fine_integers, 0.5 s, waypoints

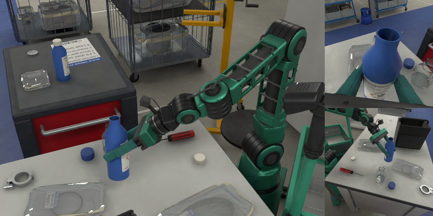R 662 353 1157, 75 29 -59, 25 -96 -16, 63. Camera 170 1099 1951, 32 -74 -59, -92 -39 0
66153,35290,115667,-25863,-2219,-12608,6347

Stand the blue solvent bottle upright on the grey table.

65670,34639,109788,-26410,-3919,-13744,5368
